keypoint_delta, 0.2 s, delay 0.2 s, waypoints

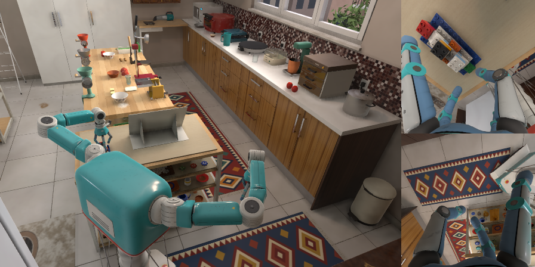R 291 1001 980, 0 100 1, -82 -1 57, 17, tips 0 -16 123, 95 0 110, 0 15 123, -96 0 108. L -590 1050 1408, 0 100 -1, 91 0 41, 40, tips 0 27 124, 97 0 108, 0 -26 123, -90 0 114. Base. Camera 1202, 2 56 83, 100 -4 0

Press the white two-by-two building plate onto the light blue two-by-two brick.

R499500500506500498498500502t500499499i502500498m500500499r500500500 L531468475531499515469499485t500517500i500500500m500482500r497500497 B500500500
